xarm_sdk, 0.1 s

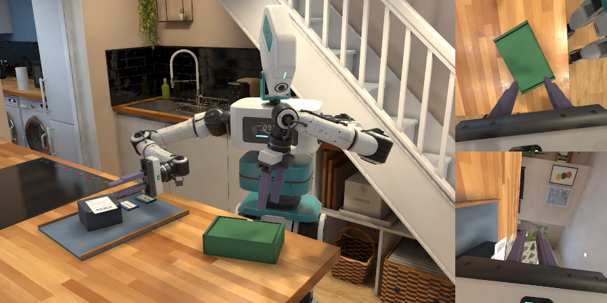R 537 -406 1091, 87 -49 -5, 5 -3 100, 26. L 490 85 1092, 1 -17 -99, -96 28 -6, 64. Base. Camera 1602 373 1608, -90 -33 -30, -34 94 -2
right.set_servo_cartesian([537.3, -406.3, 1090.6, 93.0, 0.0, 60.7])
right.set_gripper_position(170)
left.set_servo_cartesian([490.2, 85.1, 1092.5, -176.7, -9.3, -106.8])
left.set_gripper_position(427)
base.move(0.0, 0.0, 0.0)

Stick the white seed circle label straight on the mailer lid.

right.set_servo_cartesian([537.0, -406.7, 1040.3, 93.0, 0.0, 60.4])
left.set_servo_cartesian([490.4, 85.0, 1092.1, -176.8, -9.3, -106.8])
base.move(-0.1, 0.3, 0.0)
